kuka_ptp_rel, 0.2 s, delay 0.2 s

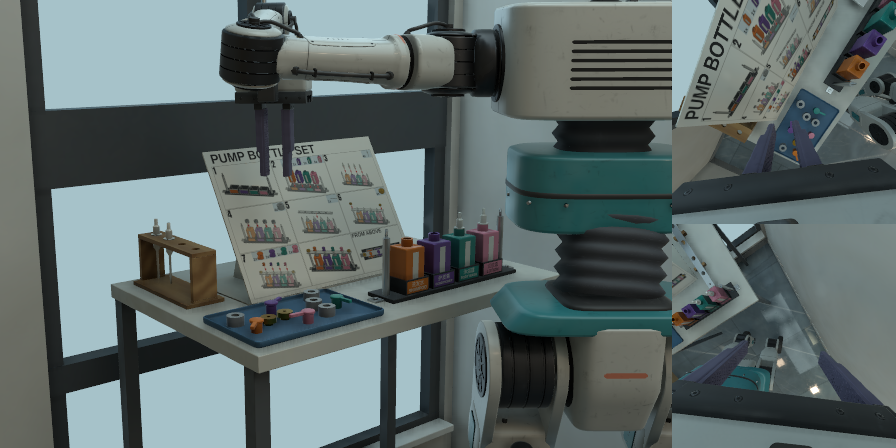R joints 150 47 -110 114 -44 98 -117, 315 -199 422, 0 0 -100, 0 -100 0, 128. L joints 86 114 -74 119 -81 100 -8, 236 519 244, 0 -2 -100, -23 -97 2, 30. Torso joints 390. Base. Camera -1287 416 465, 98 0 -21, 0 -100 0

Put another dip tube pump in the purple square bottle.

R: PTP_REL {A1 0.05, A2 0.00, A3 0.02, A4 0.03, A5 0.04, A6 0.01, A7 0.04}
L: PTP_REL {A1 -2.03, A2 -5.54, A3 1.60, A4 -14.47, A5 -2.36, A6 0.39, A7 -10.87}
